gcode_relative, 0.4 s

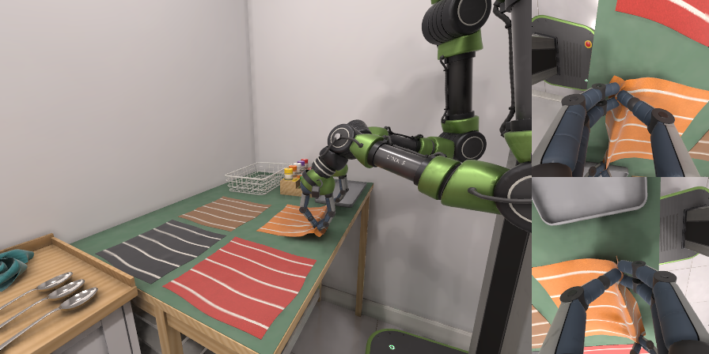R 378 -92 833, 1 0 -100, -99 14 0, 0, tips 0 -7 142, 12 5 144, -12 5 145. L 379 107 830, 0 0 -100, 99 12 0, 0, tips 0 4 145, 12 -9 146, -12 -8 147. Base. Camera 209 728 1127, 45 -86 -25, -89 -45 -4

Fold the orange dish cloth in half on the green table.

T1 G91 G1 X-37.9 Y0.2 Z-3.1
T2 G91 G1 X-37.8 Y0.0 Z-2.4
